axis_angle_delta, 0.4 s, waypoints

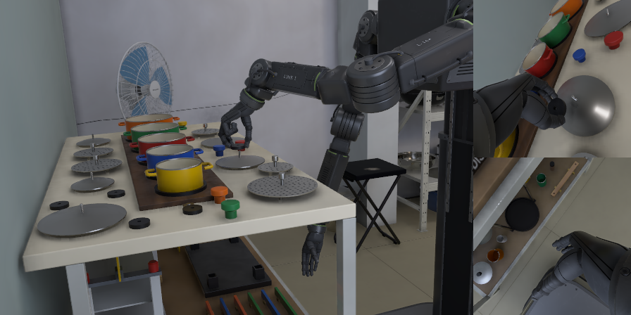R 276 -277 441, 27 73 -63, 10 -67 -73, 81, tips 13 -10 103, 18 89 104, 3 90 105, -11 90 102, -24 88 86. L 546 -141 916, 0 0 -100, -76 65 1, 32, tips 13 -14 104, 20 -58 105, 5 -59 105, -9 -35 47, -18 -35 43. Base. Camera 911 1029 1177, -29 -93 -24, -95 31 -6

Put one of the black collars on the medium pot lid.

right position: -0.1 0.0 0.0; rotation: -0.78 0.23 0.59 0.1; index: 0.0 0.0 0.0; ring: 0.0 0.0 0.0
left position: -1.4 -3.4 -0.6; rotation: -0.01 0.00 -1.00 1.7; gripper: 1.7; thumb: 0.1 -1.0 -0.1; index: -0.1 0.3 0.0; middle: 0.0 0.5 -0.1; ring: 0.0 0.0 0.0; little: 0.0 0.0 0.0
